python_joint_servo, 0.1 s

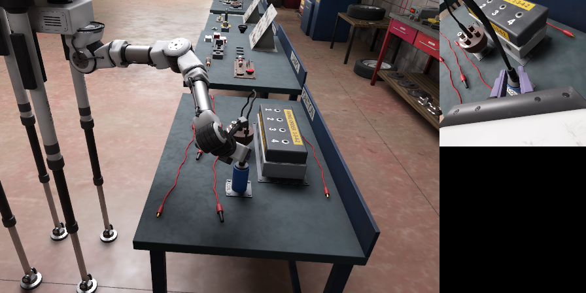R joints 11 101 116 70 -72 -105 -131, 806 -277 926, 45 64 -62, 82 -58 -1, 24. Torso joints 642. Base. Camera 732 -1163 1502, 0 85 -53, 100 4 6
arm.servo_j([0.192, 1.765, 2.032, 1.222, -1.256, -1.833, -2.289])
arm.gripper.move(0.024)
torso.move(0.642)
base.move(0.000, 0.000, 0.000)

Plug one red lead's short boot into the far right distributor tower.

arm.servo_j([0.212, 1.782, 2.006, 1.232, -1.267, -1.862, -2.298])
